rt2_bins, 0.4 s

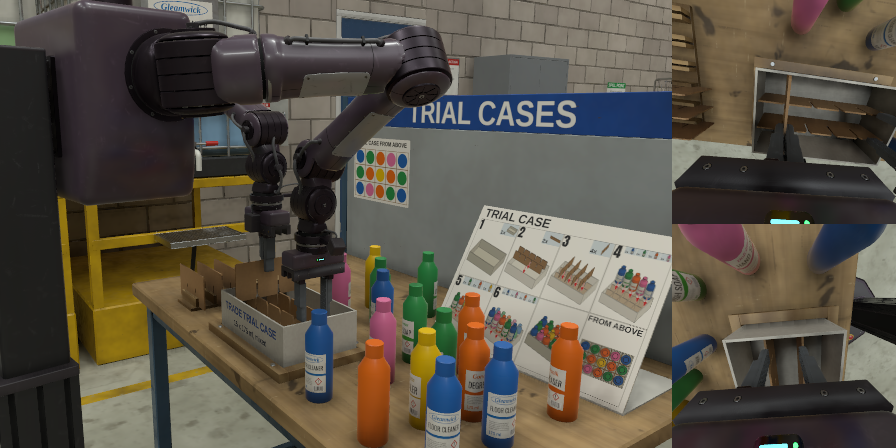R 357 -124 916, 0 0 -100, -99 14 0, 42. L 382 54 966, 0 0 -100, -10 -100 0, 2. Base. Camera -332 -934 1290, 66 72 -19, 74 -68 1

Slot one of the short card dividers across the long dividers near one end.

0 128 128 128 128 128 128 159 128 128 106 127 127 121 255 128 128 128
